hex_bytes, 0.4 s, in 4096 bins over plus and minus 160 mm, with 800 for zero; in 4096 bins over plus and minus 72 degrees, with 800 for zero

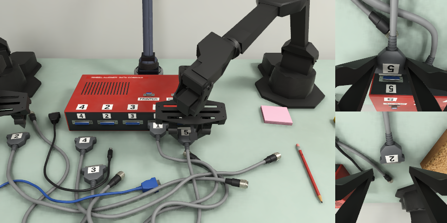R -376 417 512, -7 88 46, -99 0 -14, 57. L 50 434 498, -2 94 34, -100 -2 -2, 40. Camera 480, 1 59 81, 100 -1 0

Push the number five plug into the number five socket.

80080080080080080021F7048378547FD91881F73C
